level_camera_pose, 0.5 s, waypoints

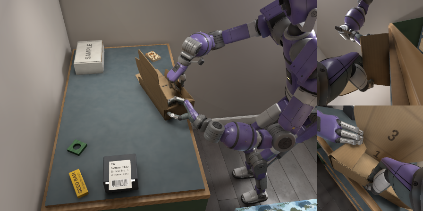R 100 872 1035, 19 98 5, -89 19 -42, 0, tips 14 35 123, 20 46 123, 3 48 122, -11 47 120. L 50 857 871, -94 27 20, -3 51 -86, 24, tips 12 -32 121, 18 -74 124, 4 -69 124, -12 -70 121. Base. Camera 1796, 0 69 72, 100 0 0
R525718509519598505411519458000t500500500i500500500m500500500r500500500 L513714468406527520497551414024t500500500i500500500m500500500r500500500 B500500500

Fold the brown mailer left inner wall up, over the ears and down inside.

R525722509521598506411521459000t506540479i499482489m501494497r500497499 L512718470408531522493542409019t503503502i503501501m500497501
